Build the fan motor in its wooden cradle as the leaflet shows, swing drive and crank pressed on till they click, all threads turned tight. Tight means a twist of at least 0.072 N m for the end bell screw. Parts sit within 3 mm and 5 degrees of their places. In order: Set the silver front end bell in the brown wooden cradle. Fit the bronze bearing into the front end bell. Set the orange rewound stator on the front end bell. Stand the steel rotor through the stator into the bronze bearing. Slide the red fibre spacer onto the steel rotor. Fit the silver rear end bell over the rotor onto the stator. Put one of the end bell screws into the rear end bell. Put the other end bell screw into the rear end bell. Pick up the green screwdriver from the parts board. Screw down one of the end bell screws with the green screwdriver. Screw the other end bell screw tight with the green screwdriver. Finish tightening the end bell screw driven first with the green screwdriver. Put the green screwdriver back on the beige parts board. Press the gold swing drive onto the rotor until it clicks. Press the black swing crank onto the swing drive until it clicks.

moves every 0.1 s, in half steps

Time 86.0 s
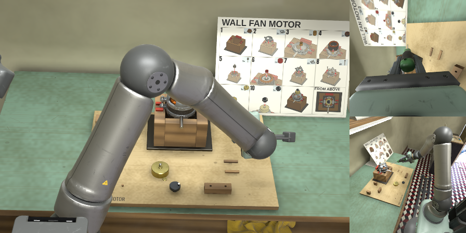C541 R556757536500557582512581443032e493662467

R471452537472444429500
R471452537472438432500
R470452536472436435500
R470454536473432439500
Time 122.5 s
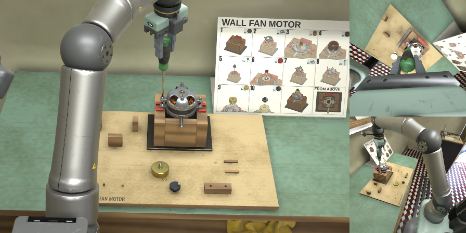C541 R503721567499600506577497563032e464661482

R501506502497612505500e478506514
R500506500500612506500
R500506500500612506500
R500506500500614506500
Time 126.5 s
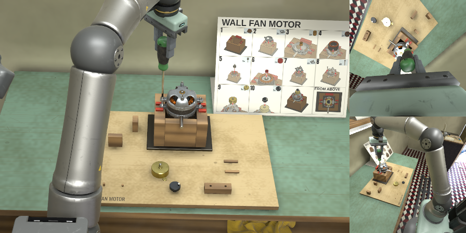C541 R502721567500600505430496571032e469661480

R502506499500510500500
R500506500
hold
hold
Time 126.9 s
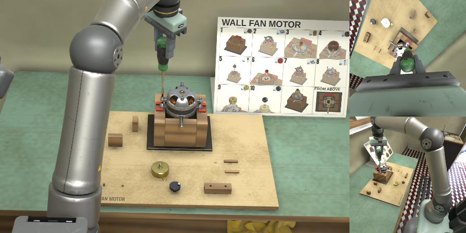C541 R502721567500600505433496574032e469661480

hold
R502506499500548503500
R501506502500596506500
R501506502500610506500
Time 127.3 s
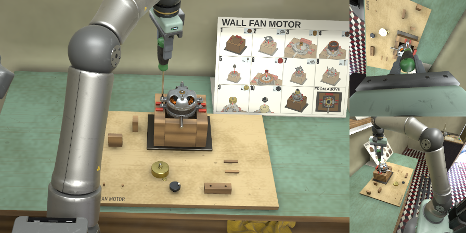C541 R502721567500600505472495596032e468661480

R501506502500612506500
R500506500500612506500e479504510
R500506500500612506500
R498506501498612504500
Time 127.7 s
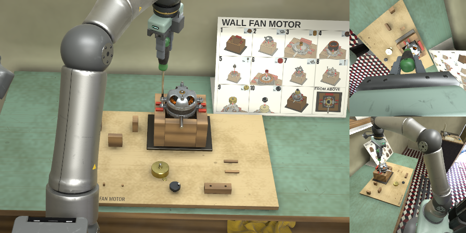C541 R502721567500600506554495584032e464661482

R501506502498612507500
R501506502498612507500
R500506500500612506500
R500506500500612506500
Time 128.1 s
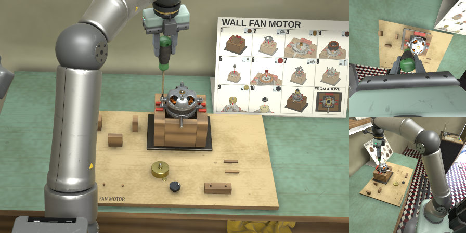C541 R503721567500600506599499516032e461662483

R500506500500614506500
R500506500498612507500e476506515
R500506500500612506500
R498506501498612504500
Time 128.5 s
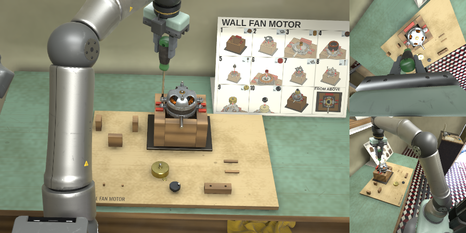C541 R503721567500600506577504437032e457663486

R500506500498612507500
R500506500498612507500
R500506500500614506500
R500506500498614504500
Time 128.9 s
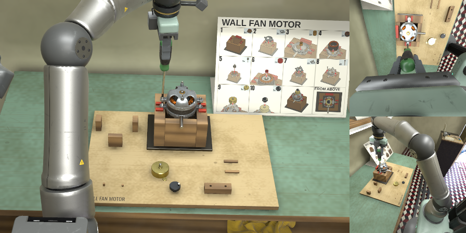C541 R503721567499600506503506400032e454664488

R500506500498612507500e474516519
R500506500498612507500
R498506501498604504500
R498498501498558501500
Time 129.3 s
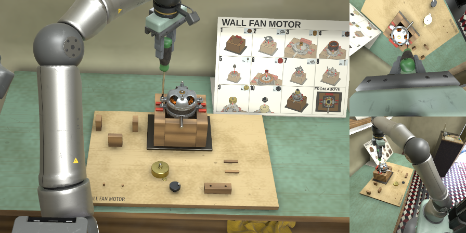C541 R503721567499600506433504426032e449667491

R500490500499502498500
R500488500500448497500
R500494500502408496500
R500498500500394494500
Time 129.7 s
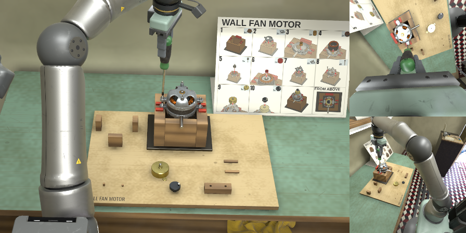C541 R503720567500600505474505403032e451666490

R500500500500392494500
R500500500500390494500
R502500499500390494500e515494493
R500498500500390494500
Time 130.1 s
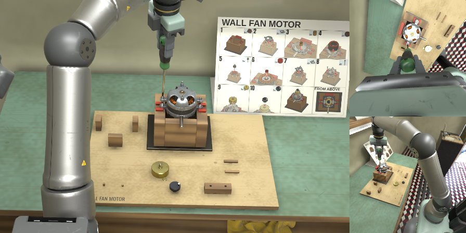C541 R503720567499600505555505417032e455664487

R500500503500390494500
R501500502500390494500
R500500500500392494500
R499498498500392494500
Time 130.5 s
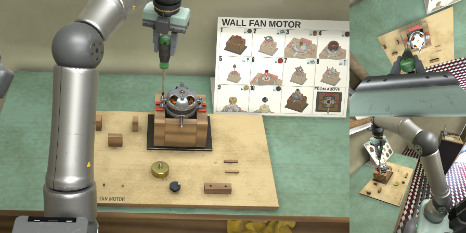C541 R503720567499600505599501485032e459663485

R500498500500390494500
R498500501500390494500
R500500500500390494500
R500500500500390494500
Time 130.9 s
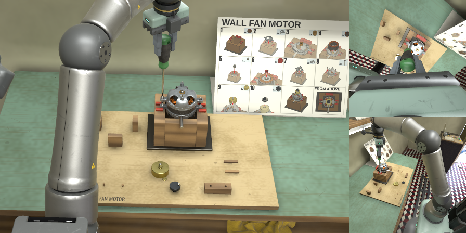C541 R503720567499600505583498556032e463662483

R500500500500390494500e508498494
R500500500500390494500
R500500500500392494500
R500500500500392494500
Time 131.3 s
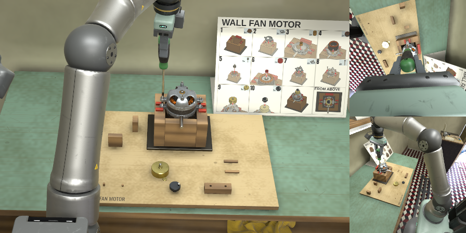C541 R503720567500600505513495599032e466661482

R497500500500390494500
R499500498500390494500
R502500499502398496500
R500506500502438499500
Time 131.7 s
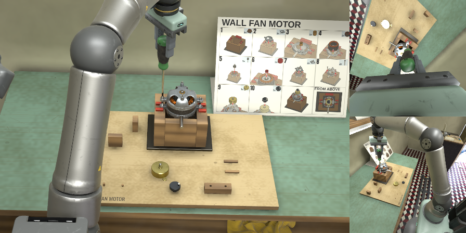C541 R502720567500600505437496577032e469661480

R500512500502480499500
R500510500500502500500
R500506500500510500500
hold
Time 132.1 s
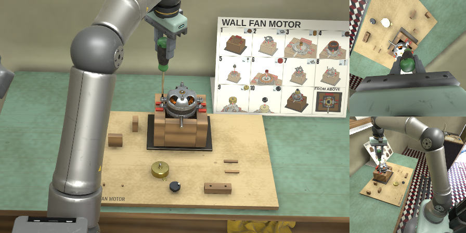C541 R502721567500600506433496574032e469661480

hold
hold
R500506500500548503500
R501506502498596504500
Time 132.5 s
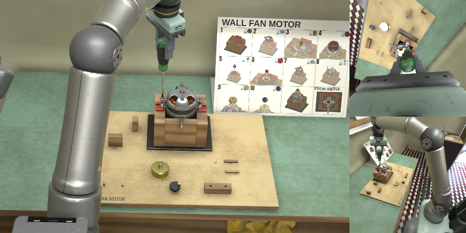C541 R502721567500600506453495588032e469661480

R500506503498610507500e479504512
R501506502500612506500
R500506500498612504500
R500506500500612506500
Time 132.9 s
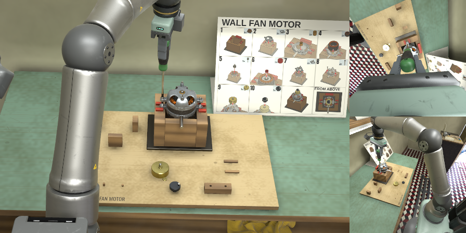C541 R502721567500600506534495594032e465661482

R500506500500614506500
R500506500500614506500
R501506502498612507500
R501506502498612507500
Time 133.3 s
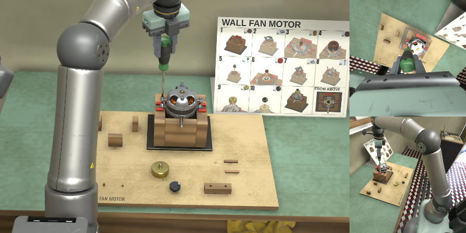C541 R503721567499600506593499536032e462662483

R500506500500612506500
R500506500500612506500e476508512
R500506500498612507500
R498506501497612505500
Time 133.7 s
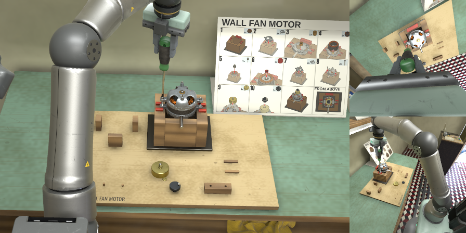C541 R503721567499600505589503454032e458663485

R500506500500614506500
R500506500500614506500
R500506500500612506500
R500506500500612506500
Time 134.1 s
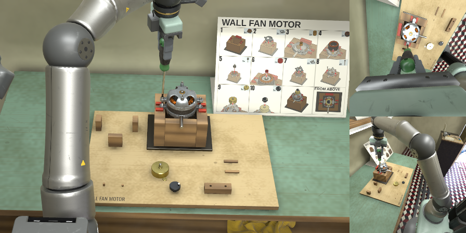C541 R503721567499600506534505406032e455664487

R500506500500612506500
R498506501497612505500e473514520
R498506501497612505500
R498506501498604504500
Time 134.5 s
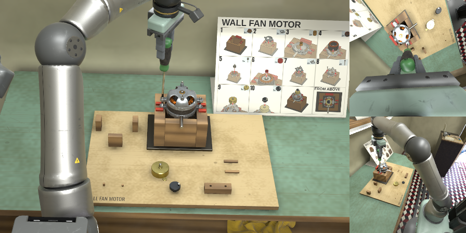C541 R503721567499600505453504412032e450666491

R500498500500558503500
R500490500500502500500
R500488500500448497500
R500494500500410494500
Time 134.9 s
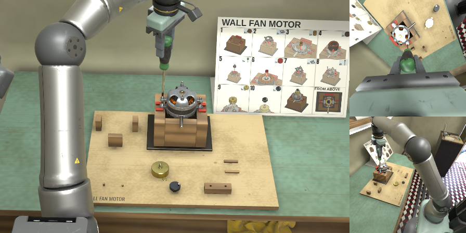C541 R502720567500600505455504411032e450666491

R500498500500394494500e517492489
R500500500500390494500
R500500500500392494500
R500498500500392494500
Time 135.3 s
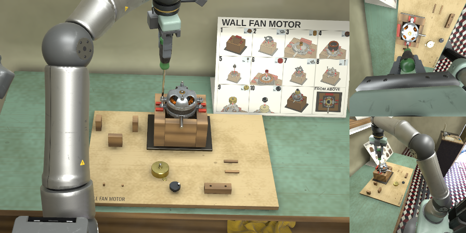C541 R503720567500600505526505404032e454664488

R500500500500390494500
R501500502500390494500
R501500502500390494500
R500498500500390494500
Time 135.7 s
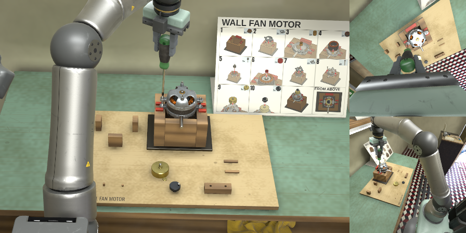C541 R503720567500600505590503456032e459663485

R499498498500392494500e510496494
R500500500500392494500
R498502501499390493500
R500500500500390494500
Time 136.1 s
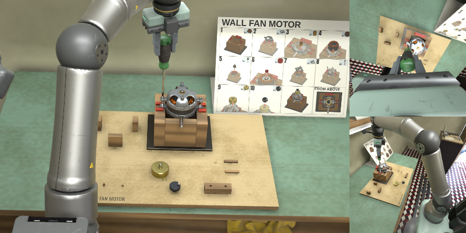C541 R503720567500600505593498537032e462662484

R500498500500390494500
R500498500500390494500
R500500500500390494500
R500500500500392494500
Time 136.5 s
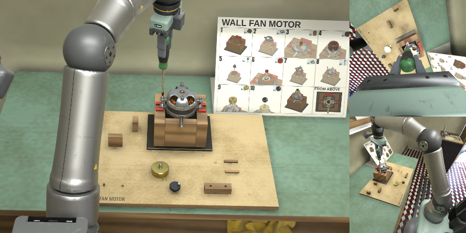C541 R503720567500600505524495597032e465661482

R500500500500390494500
R499500498500390494500
R500500500500390494500e506498495
R500500500500398494500
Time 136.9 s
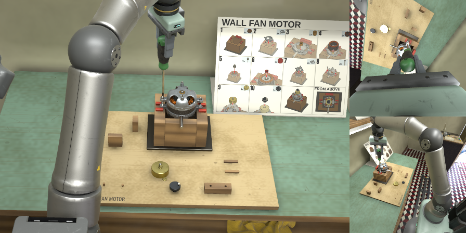C541 R503720567500600505444496582032e468661481

R498506501500438497500
R500512500
R499510498500502500500
R500506500500510500500
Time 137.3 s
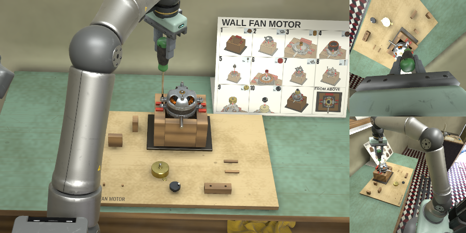C541 R502721567500600506431496573032e469661480

R500506500
hold
R500506500500502500500
hold
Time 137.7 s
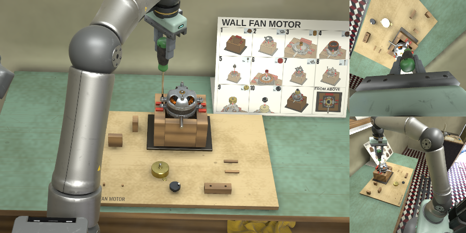C541 R502721567500600506433496574032e468661480

R500506500498508501500
R501506502500548503500
R500506500498590504500
R500506500500608506500
